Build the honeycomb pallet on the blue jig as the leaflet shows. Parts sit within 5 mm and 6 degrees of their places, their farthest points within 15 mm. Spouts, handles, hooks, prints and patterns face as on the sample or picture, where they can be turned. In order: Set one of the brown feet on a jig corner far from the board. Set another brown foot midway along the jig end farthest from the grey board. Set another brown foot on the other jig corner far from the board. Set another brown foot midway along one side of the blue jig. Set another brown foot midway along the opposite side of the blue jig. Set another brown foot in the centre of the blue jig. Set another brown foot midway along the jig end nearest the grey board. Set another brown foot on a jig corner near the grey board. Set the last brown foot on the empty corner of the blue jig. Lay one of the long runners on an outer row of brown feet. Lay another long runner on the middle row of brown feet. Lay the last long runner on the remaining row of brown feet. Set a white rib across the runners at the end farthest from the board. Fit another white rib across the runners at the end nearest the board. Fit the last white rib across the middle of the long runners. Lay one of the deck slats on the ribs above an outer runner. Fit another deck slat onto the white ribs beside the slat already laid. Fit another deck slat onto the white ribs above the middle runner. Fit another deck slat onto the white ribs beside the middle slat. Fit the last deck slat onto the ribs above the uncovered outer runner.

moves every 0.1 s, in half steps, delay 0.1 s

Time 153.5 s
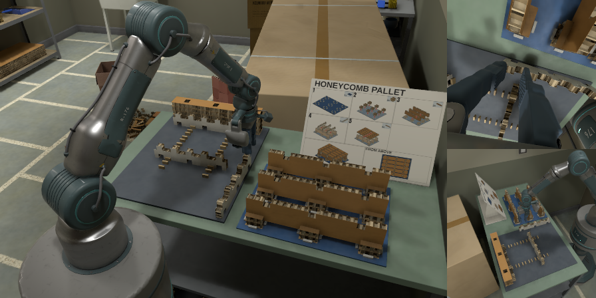C535 R509690514503600504463505407028e460563458

R393510529497498503500
R393510529
R394510531499500503500
R398510531497500503500
R408512527
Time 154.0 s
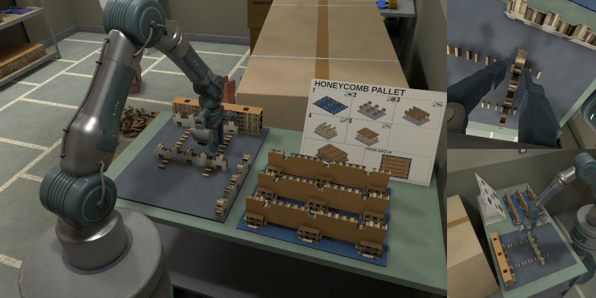C535 R484693521502600502464503407028e447560464

R421514522
R446512515499500503500
R472510506
R490504502
hold
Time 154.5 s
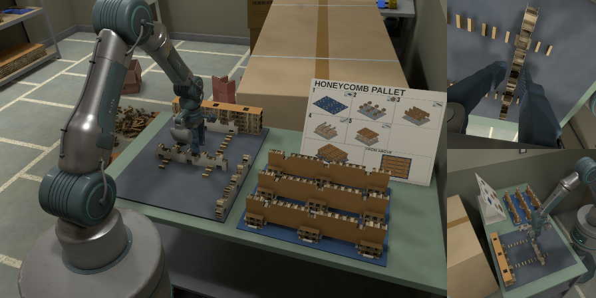C535 R466697527500600500464500407028e439561470

hold
hold
R500506500
R500516500
R500530500
R499538498
